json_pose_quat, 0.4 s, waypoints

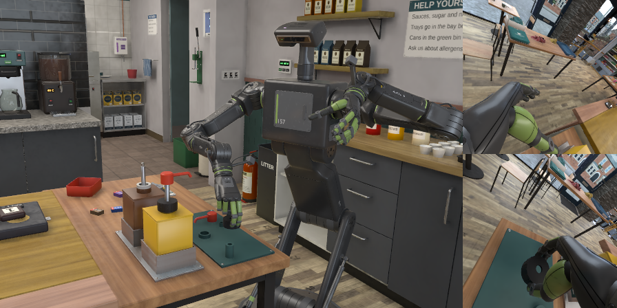R 501 38 77, 1 1 -100, 57 82 1, 48, tips 15 14 124, 24 77 125, 6 77 125, -10 41 58, -22 41 52. L 458 312 413, 73 -51 -45, -47 -86 21, 96, tips 15 12 123, 21 -106 124, 4 -106 125, -13 -107 122, -28 -104 102. Base. Camera 1509 837 613, -76 -61 -24, -63 78 2
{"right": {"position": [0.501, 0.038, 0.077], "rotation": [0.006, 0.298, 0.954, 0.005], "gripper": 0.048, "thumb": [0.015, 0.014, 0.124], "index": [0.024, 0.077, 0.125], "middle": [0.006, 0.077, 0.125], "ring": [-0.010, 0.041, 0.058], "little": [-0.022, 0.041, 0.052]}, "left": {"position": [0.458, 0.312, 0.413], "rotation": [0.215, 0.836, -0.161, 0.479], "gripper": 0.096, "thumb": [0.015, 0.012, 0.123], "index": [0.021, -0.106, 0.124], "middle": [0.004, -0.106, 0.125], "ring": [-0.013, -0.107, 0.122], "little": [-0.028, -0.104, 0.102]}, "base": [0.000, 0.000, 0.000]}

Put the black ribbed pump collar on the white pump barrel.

{"right": {"position": [0.526, 0.001, 0.165], "rotation": [0.005, 0.266, 0.964, 0.004], "gripper": 0.034, "thumb": [0.018, 0.044, 0.117], "index": [0.022, 0.061, 0.123], "middle": [0.006, 0.062, 0.121], "ring": [-0.010, 0.042, 0.056], "little": [-0.021, 0.041, 0.052]}, "left": {"position": [0.457, 0.312, 0.413], "rotation": [0.215, 0.835, -0.161, 0.480]}}
